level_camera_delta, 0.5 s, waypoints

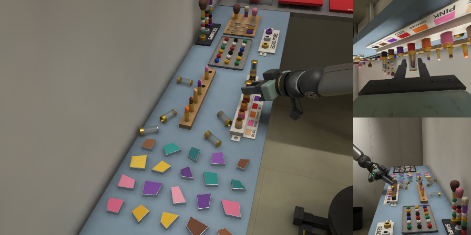R 201 616 867, -58 49 64, -74 -1 -67, 30. Base. Camera 689, -2 64 77, 100 3 0

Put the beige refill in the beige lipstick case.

R499480499500500499500 B500500500
